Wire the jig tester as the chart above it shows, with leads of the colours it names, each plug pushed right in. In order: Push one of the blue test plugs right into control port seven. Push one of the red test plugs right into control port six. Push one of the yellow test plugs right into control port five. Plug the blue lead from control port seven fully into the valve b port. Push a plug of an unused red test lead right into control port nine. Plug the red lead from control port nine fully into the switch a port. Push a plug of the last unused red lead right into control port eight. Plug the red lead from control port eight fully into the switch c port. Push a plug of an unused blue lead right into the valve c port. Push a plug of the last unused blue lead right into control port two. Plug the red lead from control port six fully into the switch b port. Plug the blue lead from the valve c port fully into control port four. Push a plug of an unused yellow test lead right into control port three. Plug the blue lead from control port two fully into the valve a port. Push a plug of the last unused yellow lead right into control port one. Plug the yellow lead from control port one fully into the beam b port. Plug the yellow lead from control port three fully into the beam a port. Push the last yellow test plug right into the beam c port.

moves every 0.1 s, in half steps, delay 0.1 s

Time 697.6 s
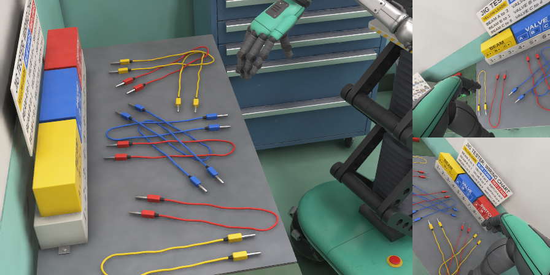C539 R496635626501600500413501452096t515488623i521606624m504606625r487607622l472604602e563644680 L525652502500600499588500548096t515512623i521394624m504394625r487393622l472396602e609635464

hold
B502501500
B506505499
B512510497
B519516496
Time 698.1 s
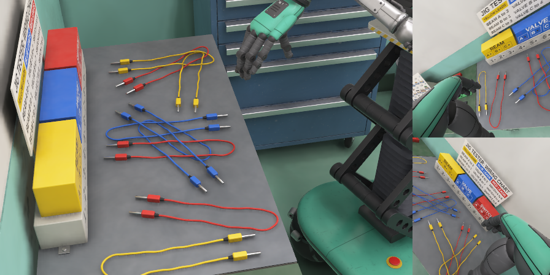C539 R496635626501600500412501452096t515488623i521606624m504606625r487607622l472604602e563644679 L524652502500600499588501548096t515512623i521394624m504394625r487393622l472396602e608635463

B525520495
L497502493 B531525494
B535528493
B539531492
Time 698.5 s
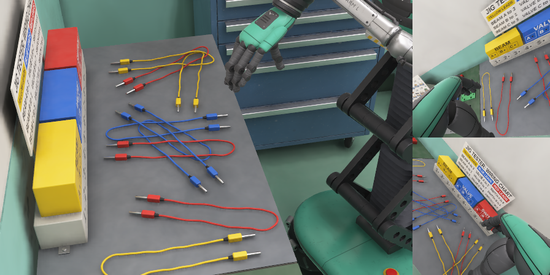C539 R491635614501600500412501453096t515488623i521606624m504606625r487607622l472604602e560644669 L518652490500600499589501546096t515512623i521394624m504394625r487393622l472396602e602635453

B542533491
B544535491
B544536491
B544536491
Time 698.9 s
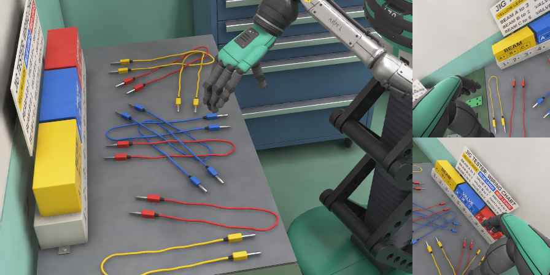C539 R483635598501600500411501455096t515488623i521606624m504606625r487607622l472604602e554644651 L507652472500600499590501544096t515512623i521394624m504394625r487393622l472396602e591634434

R502498500 B543535491
B541533492
B537530493
B533527493
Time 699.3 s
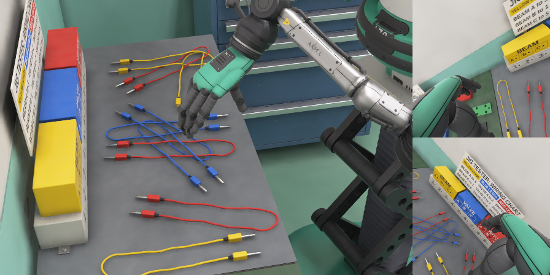C539 R475635579501600500409501458096t515488623i521606624m504606625r487607622l472604602e546644628 L495652453500600500591500542096t515512623i521394624m504394625r487393622l472396602e576634410

B528522494
B523518495
B516513497
B510508498
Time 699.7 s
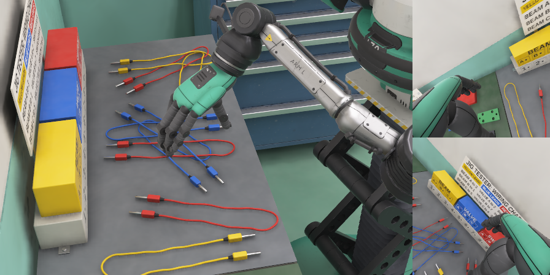C539 R470635570501600500409501459096t515488623i521606624m504606625r487607622l472604602e542643620 L489653444500600500591500541096t515512623i521394624m504394625r487393622l472396602e570634401

hold
hold
hold
hold
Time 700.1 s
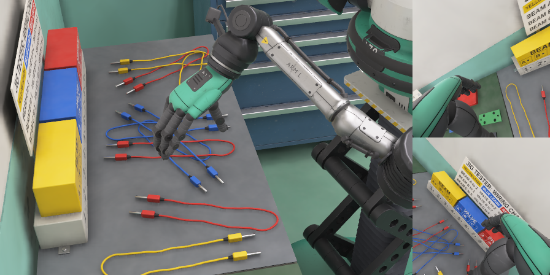C539 R470635569501600500409501459096t515488623i521606624m504606625r487607622l472604602e541643617 L488652443500600499591500540096t515512623i521394624m504394625r487393622l472396602e569634398

hold
E499500
E486504
E460511
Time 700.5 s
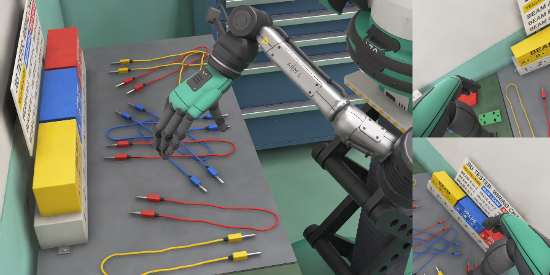C539 R470635569501600500409501459096t515488623i521606624m504606625r487607622l472604602e541644617 L488652443500600499591500540096t515512623i521394624m504394625r487393622l472396602e569635398

E433519
E419523
E430520
hold
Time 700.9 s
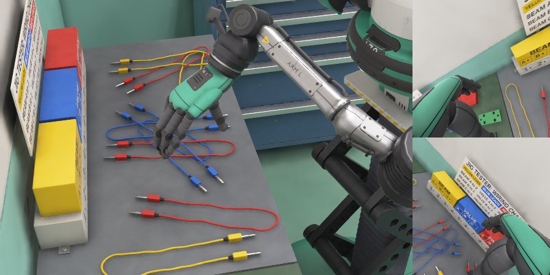C539 R470635569501600500409501459096t515488623i521606624m504606625r487607622l472604602e541644617 L488652443500600499591500540096t515512623i521394624m504394625r487393622l472396602e569634399

hold
hold
hold
hold
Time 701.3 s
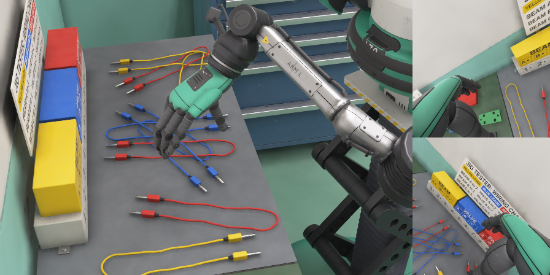C539 R470635569501600500409501459096t515488623i521606624m504606625r487607622l472604602e541644617 L488652443500600499591500540096t515512623i521394624m504394625r487393622l472396602e569634398

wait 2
Rm500499500
Ri498500500m500488501r500494501l500499500
Ri496500500m500457488r500467498l502482507
Ri495500500m502442464r502438474l505451500
Rm502454454r502443453l507437475
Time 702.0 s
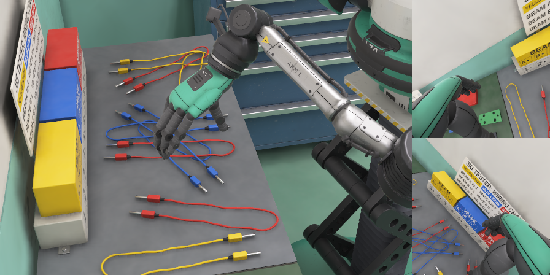C539 R470635569501600500409501459082t515488623i518606624m504565614r487572619l473585609e541644617 L488652443500600499591500540096t515512623i521394624m504394625r487393622l472396602e569634398

Ri498500500m502478464r503467451l505454453
Rr502492471l503482460
Rm500498493l500499479
Rm500500495l501500496
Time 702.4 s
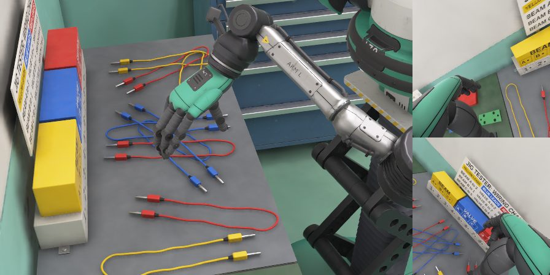C539 R470635569501600500409501459072t515488623i516605624m506543578r490540571l478538564e541644617 L488652443500600499591500540096t515512623i521394624m504394625r487393622l472396602e569634398

R496510499498510500500t500505501i499495501r500501496l501501496 L505490495t500495501i500505501m500505500r500505500l500503502
R489530498494528499500t500510501i499489501 L513472487504498501500t500490501i500510501m500511500r500511500l500508504
R483550498489546498500t500512501i500489501l500501498 L531462468513492503500t500489501i500512501m500512500r500512500l500509505
R481562496487556497500t500513500i500488500 L558476441529480507500t500487500i500512500m500512500r500512500l501508504
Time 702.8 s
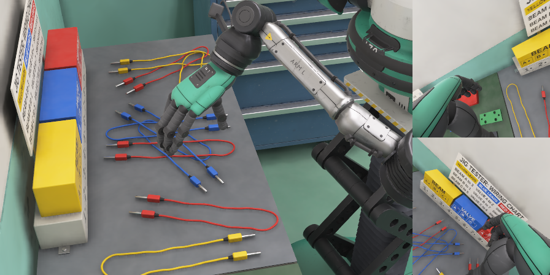C539 R468639569501600497404500471061t515495624i515597625m506544574r490540567l479539560e542645617 L490649442499600501591500541088t515505624i521402626m504401625r488401622l472401605e569634398

R478566493485560499500t500512500i500487500r500500499 L579494419542472510500t500488500i500511500m500512500r500512500l501506503
R479566491485562499500t500513500i500487500 L588508406548468511500t500488500i500511500m500512500r500512500l501509502e646530432
R480564493486562501500t500514500i500487500 L590514406550468512500t500486500i500512500m500512500r500512500l500511502
R478566495486560503500t500513500i500488500 L591518408550468512500t500488500i500512500m500512500r500512500l500511501
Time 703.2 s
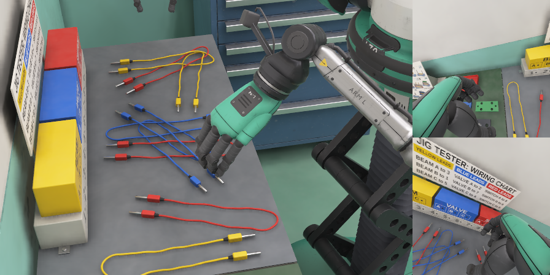C539 R463653567499599487401501513038t515510624i515582625m506544574r490540566l479539560e544651616 L505648427489595528582493557060t515491624i521416626m504416625r488416622l473411609e590639386

R480564495487558505500t500510500i500488500e502500501 L588518413548470511500t500490500i500512500m500512500r500512500l500512500
R482560494489554505500t500509500i500493500 L582516420544472510500t500491500i500511500m500512500r500512500l500511500
R483556496489552505500t500508500i500495500 L575516428541474509500t500492500i500506500m500505500r500505500l500510500
R480556495489552507500t500502500i500496500 L575516428541476509500t500498500i500504500m500504500r500504500l500504500
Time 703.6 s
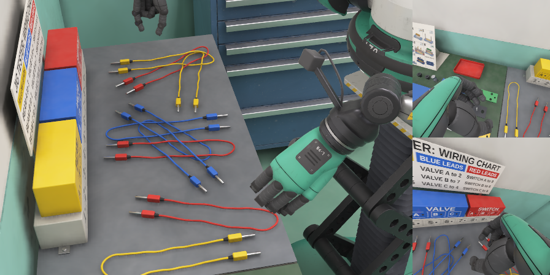C539 R459665566490598481414501551019t515523624i515570625m506543574r490540566l479539560e545651616 L521651411473581553570479568033t515478624i521431626m504430625r488430622l473426609e627634381

R480562493489556507500t500503500 L579516425541474509500t500497500m500502500l500503500e628360561
R479566491490558509500t500505499i500494499r500500499l500500499 L571514429537474509500t500497499i500504499l500502500
R479568491490560511500t500501500i500499500r499500500l500499500 L559510438531478509500t500499500i500501500l500501500
R479568489491562513500t500501500l500499500 L536508460520486505500t500499500l500501500
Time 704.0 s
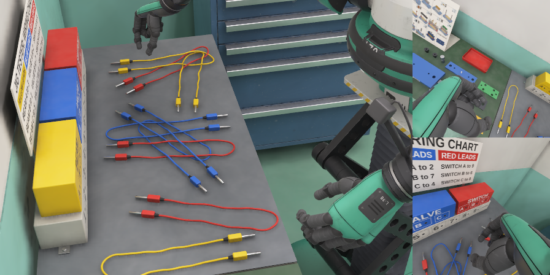C539 R453680565474595482445501583011t515528624i515565625m506543574r490540566l479539559e538649614 L536654397456560567559463572025t515473624i521435625m504433625r488432622l473430609e656606393

R478568487493562512500l500500501 L514504482
R478570487495562512500
R479570489495562512500r501500500
R479570489497562513500
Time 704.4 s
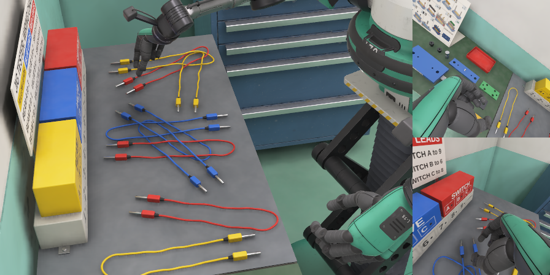C539 R448693563460591492486502599013t515527624i516567625m506543574r490540566l478539560e531664600 L538654395454557568558461572025t515474624i521433626m504433625r488432622l473431609e658606394

R479570489499560515500
R478570487501560514500
R478570487503562514500
R477570489505562513500
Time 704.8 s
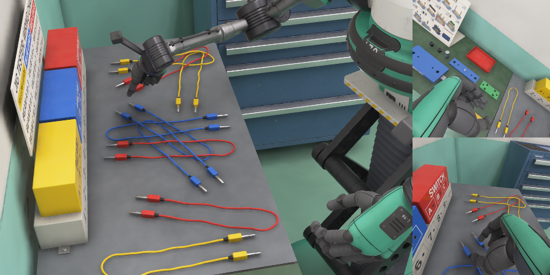C539 R444706562453588509523502597013t515527624i516567625m506543574r490540566l478539560e528672587 L538654395454557568558461572025t515474624i521433626m504433625r488432622l473431609e658606394

R477570491505560513500
R480564495503548512500
R485556499502532508500
R493536504501516504500e494502460
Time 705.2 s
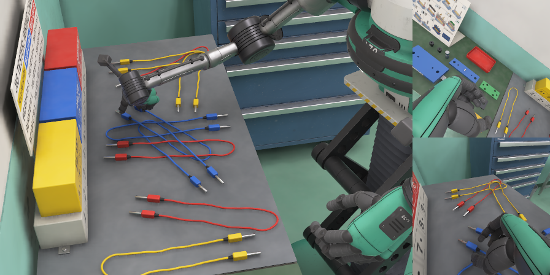C539 R439720561453583531559503581013t515527624i516567625m506543574r490540566l478539560e521676564 L538654395454557568558461572025t515474624i521433626m504433625r488432622l473431609e658606394

hold
hold
hold
hold
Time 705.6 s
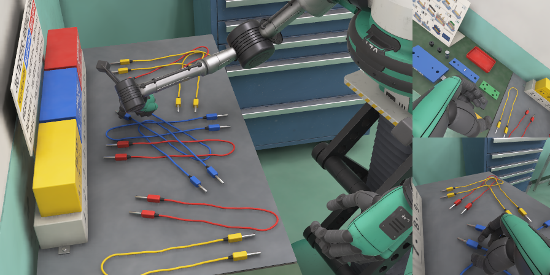C539 R439722561453582532561503579013t515527624i516567625m506543574r490540566l478539560e521676561 L538654395454557568558461572025t515474624i521433626m504433625r488432622l473431609e658606394

R501508514500490498500e516512515
R504514526500480498500e529522528
R506512523500484498500
hold
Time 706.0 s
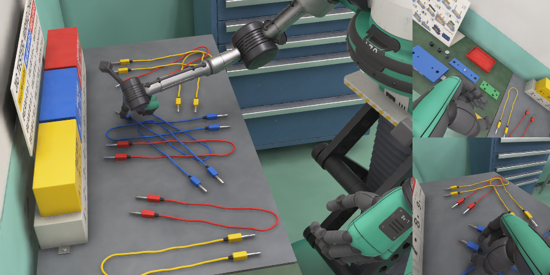C539 R439724564452583528554503584013t515527624i516567625m506543574r490540566l478539560e524678564 L538654395454557568558461572025t515474624i521433626m504433625r488432622l473431609e657606394

hold
hold
hold
R499502504499498496500
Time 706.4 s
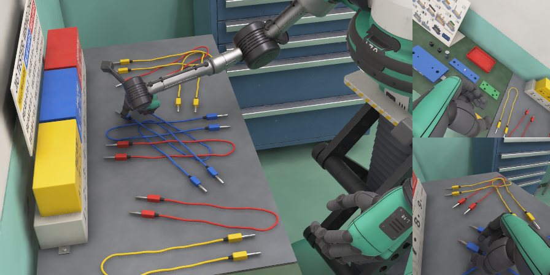C539 R439724565452583528553502585013t515527624i516567625m506543574r490540566l478539560e525679565 L538654395454557568558461572025t515474624i521433626m504433625r488432622l473431609e658606394

R498504507497498495500
R496504509494498493500
R496504509494500493500
R494506510496500491500
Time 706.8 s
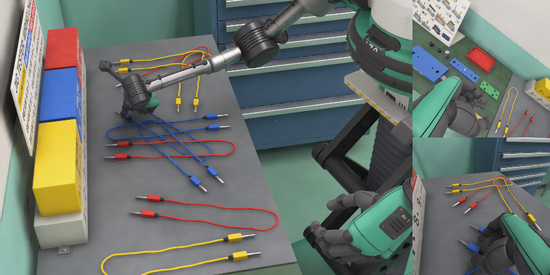C539 R439725566455586525552503585013t515527624i516567625m506543574r490540566l478539560e525679566 L538654395454557568558461572025t515474624i521433626m504433625r488432622l473431609e658606394

R494506510496498491500
R496506507496498491500
R496506507496498493500
R495508505494498493500
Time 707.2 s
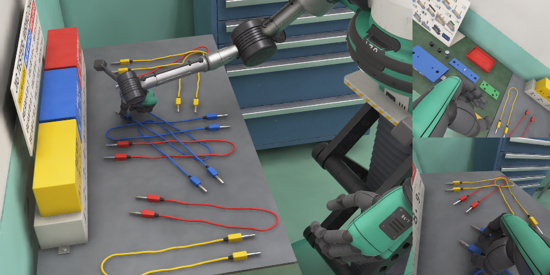C539 R438726568460589522552502586013t515527624i516567625m506543574r490540566l478539560e523677565 L538654395454557568558461572025t515474624i521433626m504433625r488432622l473431609e658606394

R495508505494498491500
R495508503496500491500
R495508503496500493500
R497510503497498495500
